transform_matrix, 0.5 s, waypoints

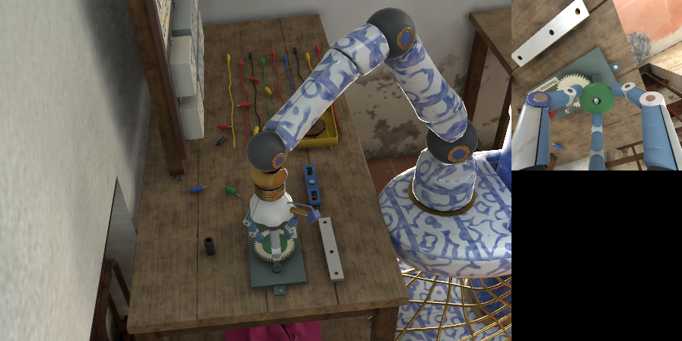R 499 135 107, 0 -1 -100, 92 40 0, 48, tips 0 -32 146, 28 16 146, -27 16 146. Base. Camera 605 931 1037, -8 -74 -67, -98 18 -8
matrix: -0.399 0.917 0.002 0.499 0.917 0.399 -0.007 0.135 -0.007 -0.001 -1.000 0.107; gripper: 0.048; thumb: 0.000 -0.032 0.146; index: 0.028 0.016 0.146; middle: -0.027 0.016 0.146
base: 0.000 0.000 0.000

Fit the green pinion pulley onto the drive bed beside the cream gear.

matrix: -0.399 0.917 0.001 0.499 0.917 0.399 -0.006 0.135 -0.006 -0.001 -1.000 0.088; gripper: 0.033; thumb: 0.000 -0.022 0.143; index: 0.015 0.009 0.141; middle: -0.014 0.010 0.141
